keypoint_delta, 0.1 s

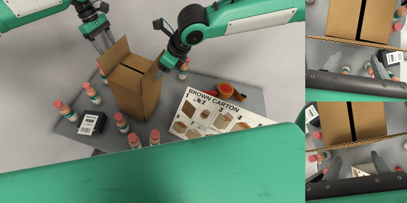R 37 374 371, -31 94 17, 49 0 87, 70. L -201 372 507, 30 94 -17, -50 1 -86, 69. Base. Head -10 58. Camera 746, 0 85 52, 100 0 0

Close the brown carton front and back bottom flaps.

R494500503 L507500496 B500500500 E500500
